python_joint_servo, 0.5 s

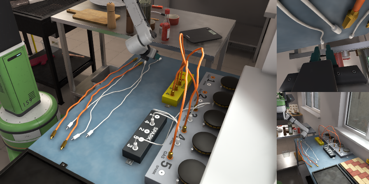R joints -75 77 131 95 -21 -81 48, 667 381 43, 16 77 -62, -98 20 0, 20. Torso joints 591. Base. Camera 1152 -726 721, -37 70 -61, 88 48 1
arm.servo_j([-1.305, 1.340, 2.290, 1.661, -0.361, -1.414, 0.834])
arm.gripper.move(0.020)
torso.move(0.591)
base.move(0.000, 0.000, 0.000)

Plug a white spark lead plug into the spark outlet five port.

arm.servo_j([-1.344, 1.264, 2.246, 1.525, -0.298, -1.322, 0.928])
